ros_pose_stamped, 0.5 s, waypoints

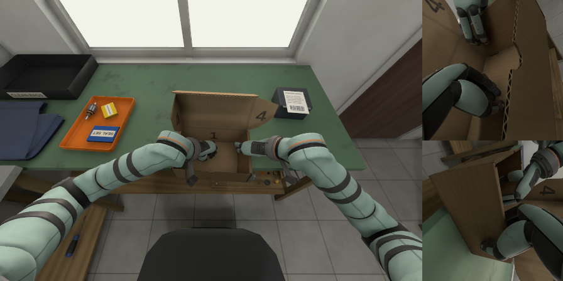R 440 -118 808, 55 -4 -83, 9 100 2, 14, tips 13 29 103, 19 57 106, 3 55 104. L 419 13 775, 7 3 -100, -62 79 -2, 8, tips 13 -30 104, 18 -50 105, 4 -52 105. Base. Head 0 45. Camera 189 0 1262, 52 0 -85, 0 -100 0
right_pose: {position: {x: 0.4401, y: -0.1176, z: 0.8083}, orientation: {x: 0.048, y: 0.956, z: -0.004, w: 0.290}}
right_gripper: {position: 0.0143}
right_thumb: {thumb_x: 0.0130, thumb_y: 0.0293, thumb_z: 0.1030}
right_index: {index_x: 0.0195, index_y: 0.0570, index_z: 0.1056}
right_middle: {middle_x: 0.0032, middle_y: 0.0554, middle_z: 0.1043}
left_pose: {position: {x: 0.4192, y: 0.0127, z: 0.7749}, orientation: {x: -0.328, y: 0.944, z: 0.003, w: 0.039}}
left_gripper: {position: 0.0084}
left_thumb: {thumb_x: 0.0128, thumb_y: -0.0299, thumb_z: 0.1035}
left_index: {index_x: 0.0177, index_y: -0.0498, index_z: 0.1046}
left_middle: {middle_x: 0.0037, middle_y: -0.0520, middle_z: 0.1053}
base: {forward: 0.0000, left: 0.0000, turn_left: 0.000}
head: {pan: 0.000, tilt: 0.788}

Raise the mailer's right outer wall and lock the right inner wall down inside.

right_pose: {position: {x: 0.4403, y: -0.1198, z: 0.8111}, orientation: {x: 0.049, y: 0.956, z: -0.006, w: 0.290}}
right_gripper: {position: 0.0004}
right_thumb: {thumb_x: 0.0153, thumb_y: 0.0612, thumb_z: 0.0864}
right_index: {index_x: 0.0162, index_y: 0.0306, index_z: 0.0944}
right_middle: {middle_x: 0.0039, middle_y: 0.0427, middle_z: 0.1001}
left_pose: {position: {x: 0.4192, y: 0.0141, z: 0.7683}, orientation: {x: -0.327, y: 0.944, z: 0.006, w: 0.039}}
left_gripper: {position: 0.0113}
left_thumb: {thumb_x: 0.0128, thumb_y: -0.0282, thumb_z: 0.1043}
left_index: {index_x: 0.0178, index_y: -0.0512, index_z: 0.1053}
left_middle: {middle_x: 0.0037, middle_y: -0.0517, middle_z: 0.1053}
base: {forward: -0.0002, left: 0.0000, turn_left: 0.000}
